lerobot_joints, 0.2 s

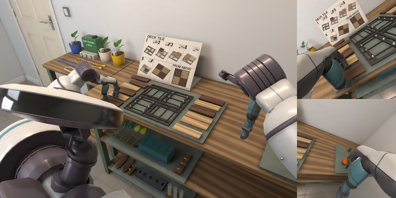R joints 135 61 -65 125 -105 105 -109, 645 -265 277, 0 0 -100, 97 -26 0, 119, tips 21 -14 152, 30 130 154, 6 130 155. L joints 38 61 22 122 56 -90 26, 617 528 52, 0 0 -100, -99 -16 0, 50, tips 21 -23 153, 30 -93 155, 6 -93 154. Torso joints 270. Base. Camera 56 -382 753, 56 59 -57, 70 -72 -6
{"right_j1.pos": 134.7, "right_j2.pos": 61.4, "right_j3.pos": -64.8, "right_j4.pos": 124.8, "right_j5.pos": -105.4, "right_j6.pos": 105.3, "right_j7.pos": -109.0, "right_grip.pos": 100, "right_thumb_x.pos": 21.3, "right_thumb_y.pos": -13.6, "right_thumb_z.pos": 151.9, "right_index_x.pos": 29.9, "right_index_y.pos": 129.6, "right_index_z.pos": 153.6, "right_middle_x.pos": 5.7, "right_middle_y.pos": 130.3, "right_middle_z.pos": 154.5, "left_j1.pos": 37.6, "left_j2.pos": 61.2, "left_j3.pos": 22.1, "left_j4.pos": 122.1, "left_j5.pos": 56.3, "left_j6.pos": -90.3, "left_j7.pos": 25.6, "left_grip.pos": 42, "left_thumb_x.pos": 21.5, "left_thumb_y.pos": -23.0, "left_thumb_z.pos": 153.4, "left_index_x.pos": 29.7, "left_index_y.pos": -93.0, "left_index_z.pos": 154.6, "left_middle_x.pos": 5.9, "left_middle_y.pos": -93.5, "left_middle_z.pos": 154.3, "t1.pos": 270.4, "forward.pos": 0.0, "left.pos": 0.0, "turn_left.pos": 0.0}

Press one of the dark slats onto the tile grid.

{"right_j1.pos": 134.7, "right_j2.pos": 61.4, "right_j3.pos": -64.8, "right_j4.pos": 124.8, "right_j5.pos": -105.4, "right_j6.pos": 105.3, "right_j7.pos": -109.0, "right_grip.pos": 100, "right_thumb_x.pos": 21.2, "right_thumb_y.pos": -13.5, "right_thumb_z.pos": 151.9, "right_index_x.pos": 30.0, "right_index_y.pos": 129.5, "right_index_z.pos": 153.6, "right_middle_x.pos": 5.7, "right_middle_y.pos": 130.2, "right_middle_z.pos": 154.5, "left_j1.pos": 36.2, "left_j2.pos": 60.3, "left_j3.pos": 22.9, "left_j4.pos": 122.5, "left_j5.pos": 55.5, "left_j6.pos": -89.8, "left_j7.pos": 25.2, "left_grip.pos": 42, "left_thumb_x.pos": 21.6, "left_thumb_y.pos": -22.7, "left_thumb_z.pos": 153.4, "left_index_x.pos": 29.6, "left_index_y.pos": -93.0, "left_index_z.pos": 154.3, "left_middle_x.pos": 5.9, "left_middle_y.pos": -93.6, "left_middle_z.pos": 154.3, "t1.pos": 270.4, "forward.pos": 0.1, "left.pos": 0.0, "turn_left.pos": 0.0}
